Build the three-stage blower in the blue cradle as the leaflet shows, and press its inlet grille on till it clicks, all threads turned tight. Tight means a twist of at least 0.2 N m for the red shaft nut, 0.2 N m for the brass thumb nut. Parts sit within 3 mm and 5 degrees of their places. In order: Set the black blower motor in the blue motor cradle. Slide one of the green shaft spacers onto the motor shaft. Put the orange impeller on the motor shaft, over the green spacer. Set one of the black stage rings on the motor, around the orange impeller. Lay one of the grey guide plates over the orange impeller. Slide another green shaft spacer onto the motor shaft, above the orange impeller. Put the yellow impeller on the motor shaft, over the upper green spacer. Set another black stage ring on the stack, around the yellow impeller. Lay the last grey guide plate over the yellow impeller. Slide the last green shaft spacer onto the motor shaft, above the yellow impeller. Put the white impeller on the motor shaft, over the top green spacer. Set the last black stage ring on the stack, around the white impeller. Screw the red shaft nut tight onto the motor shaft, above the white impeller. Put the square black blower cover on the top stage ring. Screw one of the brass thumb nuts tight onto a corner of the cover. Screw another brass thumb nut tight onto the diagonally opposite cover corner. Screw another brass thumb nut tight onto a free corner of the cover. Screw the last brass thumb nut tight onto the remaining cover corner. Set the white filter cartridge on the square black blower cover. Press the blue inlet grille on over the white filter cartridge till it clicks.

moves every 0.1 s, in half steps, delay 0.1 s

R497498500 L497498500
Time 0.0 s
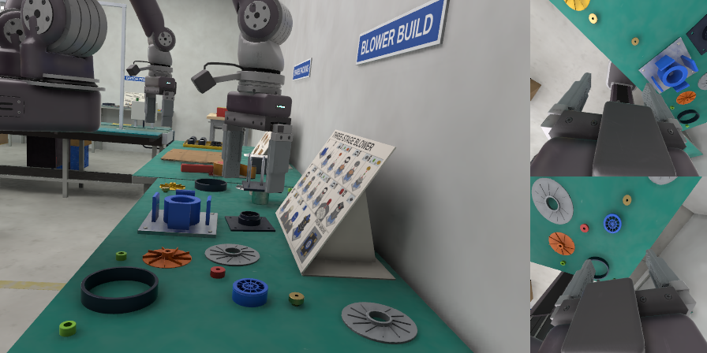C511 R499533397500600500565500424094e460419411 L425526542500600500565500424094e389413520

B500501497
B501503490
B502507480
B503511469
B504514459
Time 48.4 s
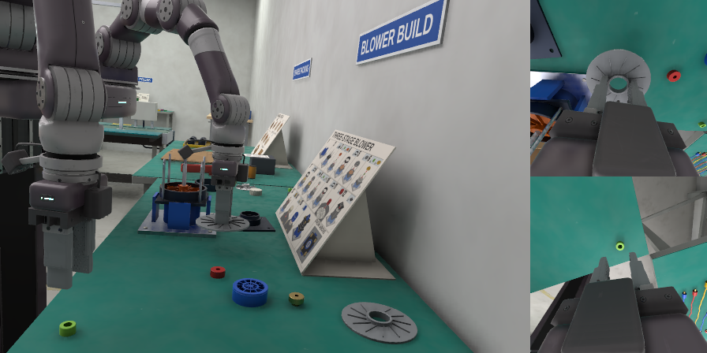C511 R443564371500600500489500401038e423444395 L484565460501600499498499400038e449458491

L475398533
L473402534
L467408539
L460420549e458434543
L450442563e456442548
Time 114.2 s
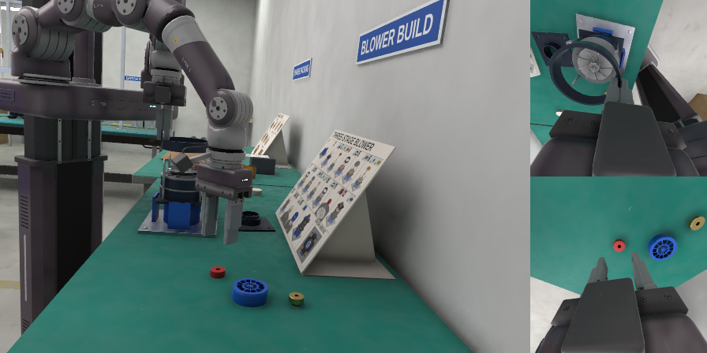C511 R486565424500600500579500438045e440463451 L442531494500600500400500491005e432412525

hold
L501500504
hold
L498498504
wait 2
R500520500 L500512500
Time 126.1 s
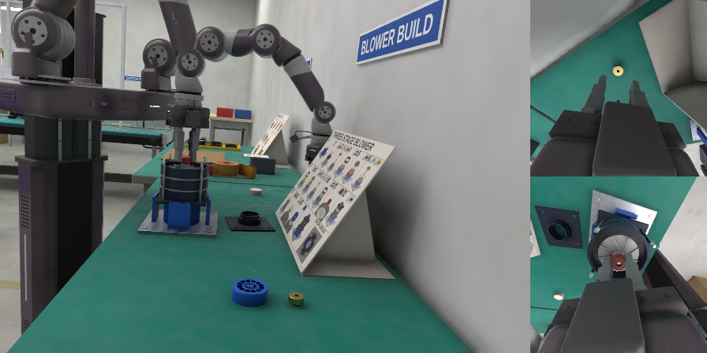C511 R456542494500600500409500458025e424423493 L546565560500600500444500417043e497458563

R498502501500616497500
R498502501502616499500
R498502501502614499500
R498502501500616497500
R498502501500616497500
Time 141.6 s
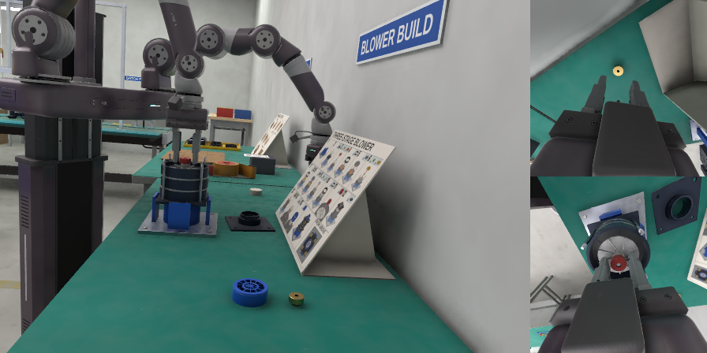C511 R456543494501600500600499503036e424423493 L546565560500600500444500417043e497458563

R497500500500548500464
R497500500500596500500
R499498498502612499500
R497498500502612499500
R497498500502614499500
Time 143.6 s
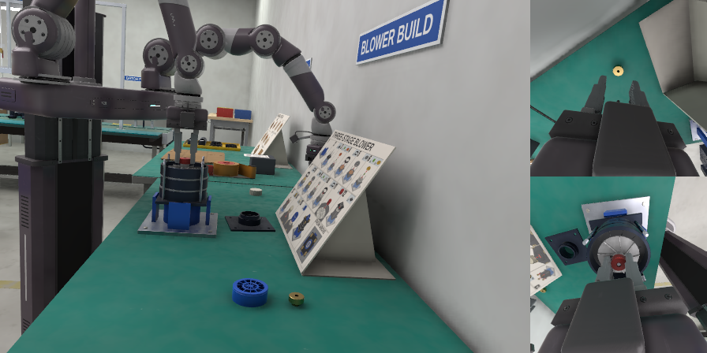C511 R456543494500600500401500483025e424424492 L546565560500600500444500417043e497458563

hold
R500498500500544500500
R500498500500586500500
R500498500500594497500
R497498500500582497500
R497498500500550500500
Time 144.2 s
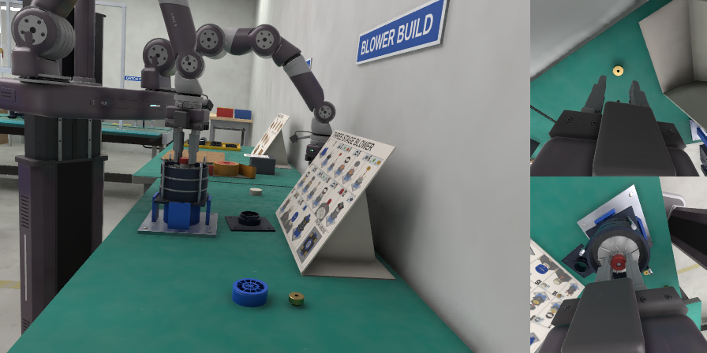C511 R456543494500600500404500529027e424424493 L546565560500600500444500417043e497458563

R497498500500518500500
hold
hold
R497498500500502500510
hold
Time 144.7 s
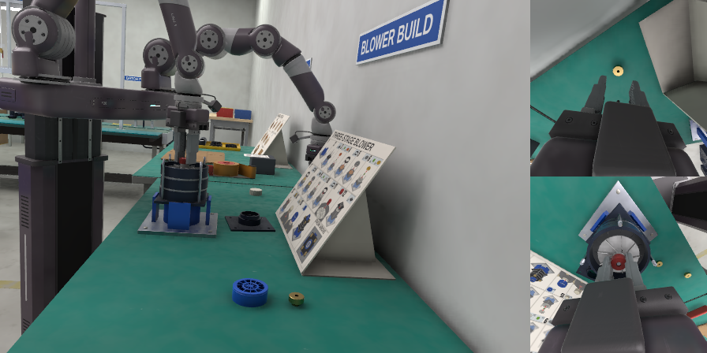C511 R456543494500600500413500549025e424424493 L546565560500600500444500417043e497458563

R497496500
R498476497
R499456498500498500540
R507454502500490500540
R518464506500480500513
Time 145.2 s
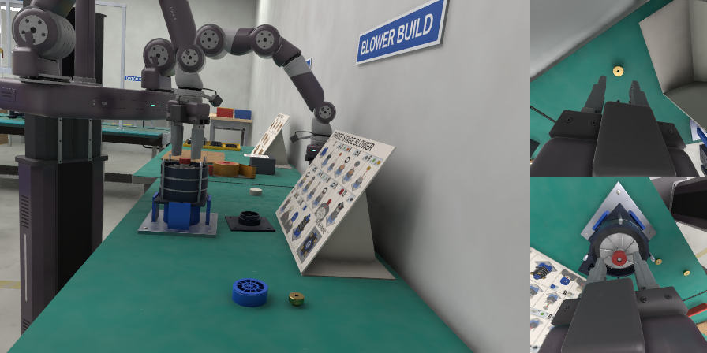C511 R456539494500600500413500550065e421420492 L546565560500600500444500417043e497458563

R541480513500458500500
R563494519500440500500
R575502524498428501500
R580506526500422500500
R581522525500422500500
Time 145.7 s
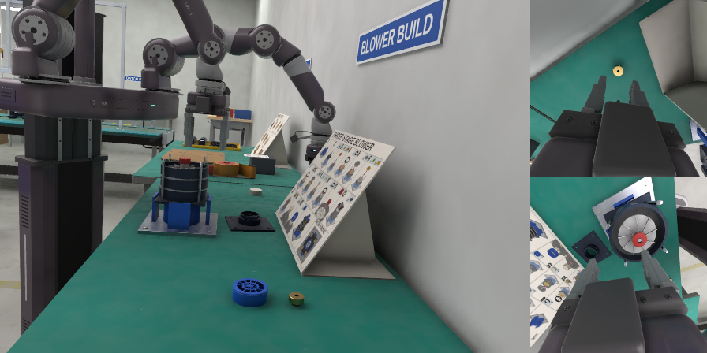C511 R470534498500600500400500508078e426423494 L546565560500600500444500417043e497458563

R577542523502424499500
R567564521502432499500
R558578518500442497500
R549588517500452497500
R542586515500458497500
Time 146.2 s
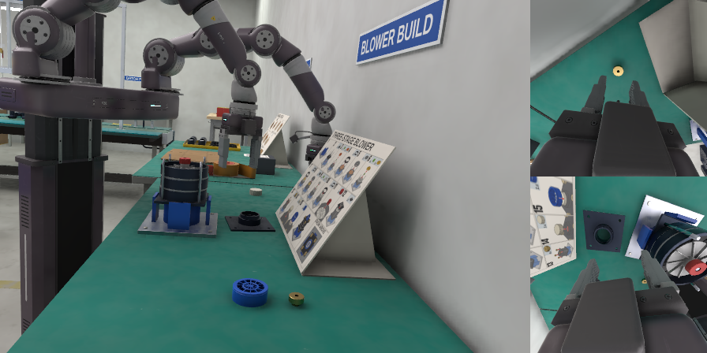C511 R490547504499600500417499445078e440441498 L546565560500600500444500417043e497458563

R531570511500468497500
R521548507500478497500
R510524503500488497500
hold
R497500500
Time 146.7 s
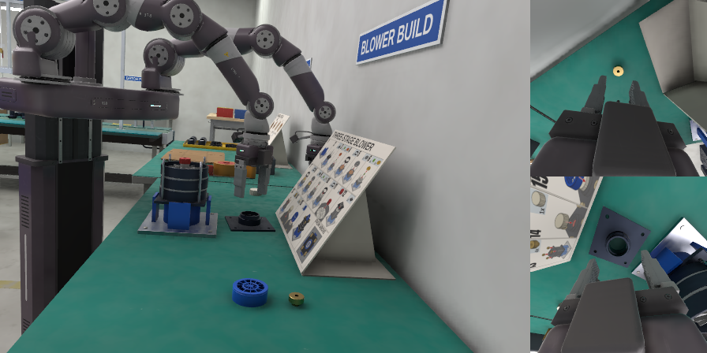C511 R498563507499600499434499425078e447459500 L546565560500600500444500417043e497458563

hold
R497504500
R499522498
R500542497
R500552497
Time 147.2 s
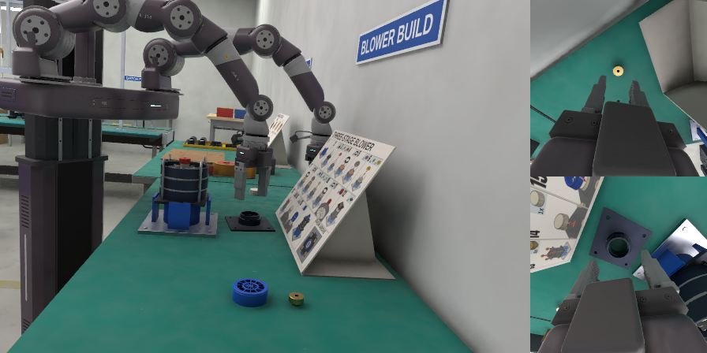C511 R498566507500600500434500425078e447461500 L546565560500600500444500417043e497458563

R499554498502500499500
R499548498
R499538498
R497526500
R497512500
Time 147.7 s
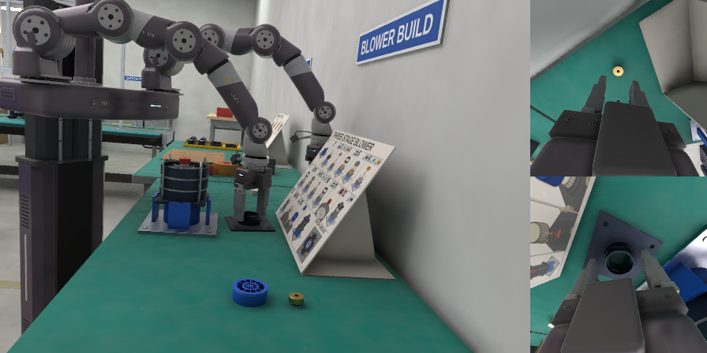C511 R499579507500600500434500425078e449473500 L546565560500600500444500417043e497458563

hold
R497498500500500500500
R497498500500500500460
R497498500500500500460
R497498500500500500460
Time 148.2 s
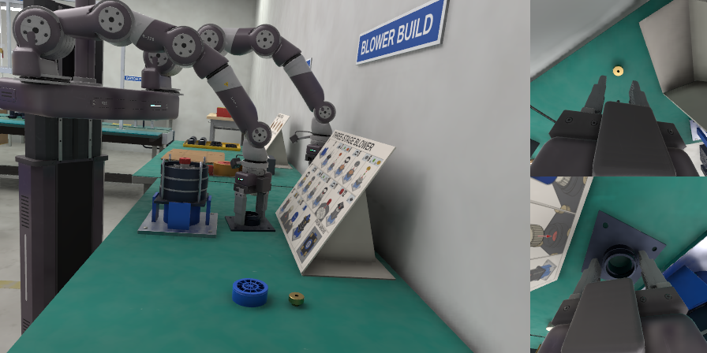C511 R499581507500600500434500425059e449475500 L546565560500600500444500417043e497458563

R497498500500500500490
R497498500500500500490
R497498500500500500490
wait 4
R496476498
R496450498
R499422498
R493406498
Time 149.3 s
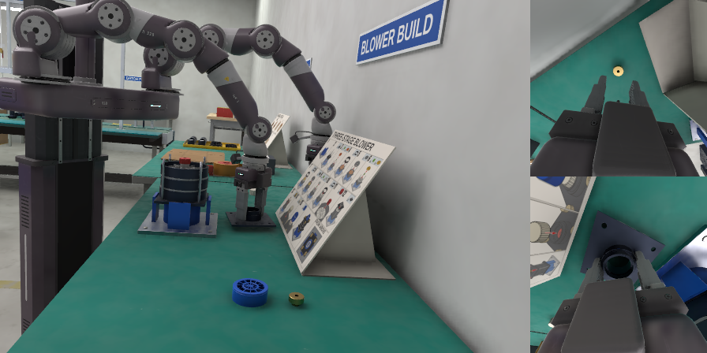C511 R499576507500600500434500425059e449470500 L546565560500600500444500417043e497458563

R488398497
R483396495500502500500
R479398493
R475400491500504503500
R463404489500504503500
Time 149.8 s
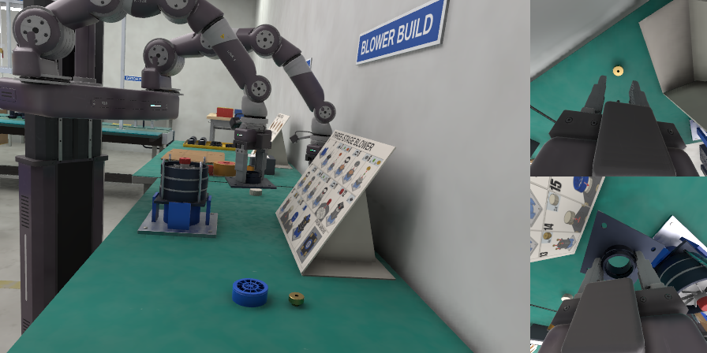C511 R496551506501600500434501425059e443447499 L546565560500600500444500417043e497458563

R448416483500506503500
R426440477498508501500
R409464472498510501500
R404482472501510502500
R408494471501510502500
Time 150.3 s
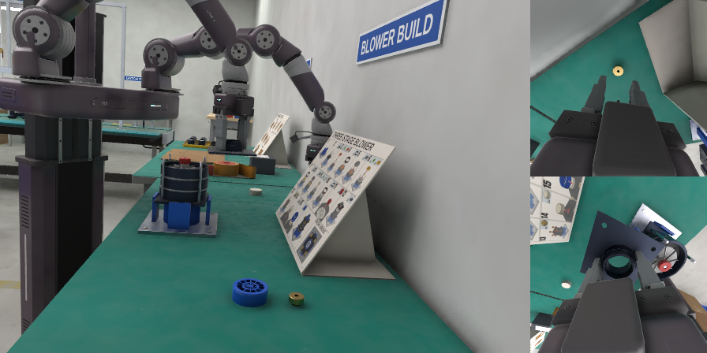C511 R480533501501600500429501430059e430426496 L546565560500600500444500417043e497458563

R425502476500508503500
R446506484500506503500
R471506492
hold
hold
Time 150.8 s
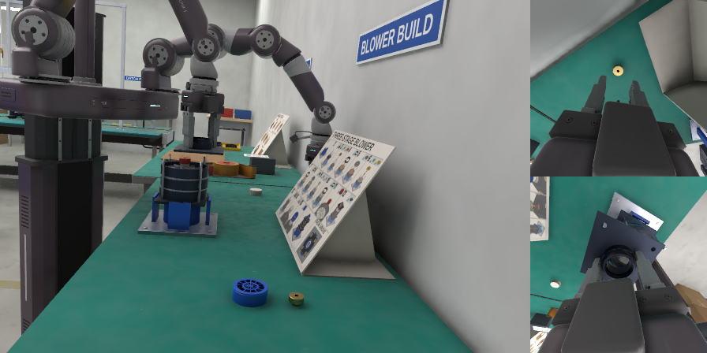C511 R464533497500600500425500434059e422420493 L546565560500600500444500417043e497458563

hold
R474502493500504500500 L497518500
R454506488500506500500 L496542501
R457512488500504500500 L496556501
R470518491 L497556502
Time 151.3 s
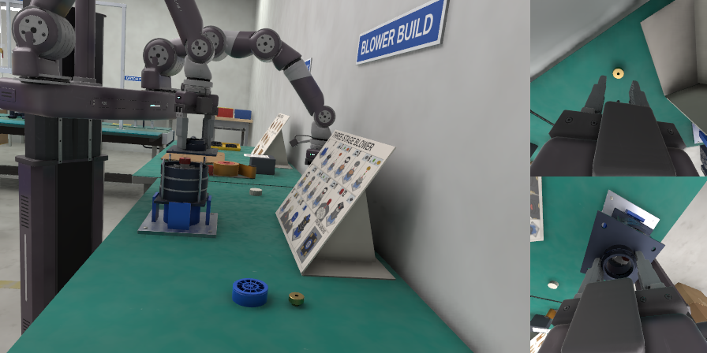C511 R460534495500600500423500436059e420419493 L546570560500600500444500417043e498462563

R486518496500502500500 L498550501
R494518499 L498540501
R497518500 L497524500
R496516498 L497510500500500500460
R496514498 L497500500500500500460
